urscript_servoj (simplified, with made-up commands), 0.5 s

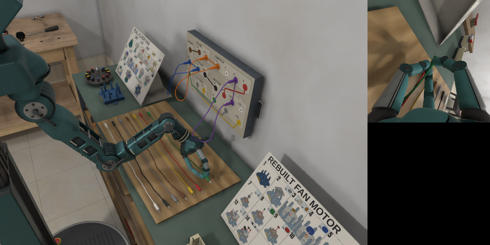R joints 9 23 99 -20 -80 116, 554 -236 912, 5 -84 -55, -85 -32 42, 4, tips 0 -5 152, 16 9 152, -7 4 154. Torso joints 624. Base. Camera 121 -834 1766, 38 67 -63, 88 -48 2
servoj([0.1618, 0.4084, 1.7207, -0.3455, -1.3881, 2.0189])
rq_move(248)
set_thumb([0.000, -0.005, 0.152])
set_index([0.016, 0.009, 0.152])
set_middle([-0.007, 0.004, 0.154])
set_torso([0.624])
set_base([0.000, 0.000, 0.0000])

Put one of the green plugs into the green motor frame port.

servoj([0.1189, 0.2944, 1.9278, -0.2015, -1.3843, 1.9885])
rq_move(255)
set_thumb([0.000, 0.006, 0.146])
set_index([0.004, 0.002, 0.146])
set_middle([0.010, -0.006, 0.142])
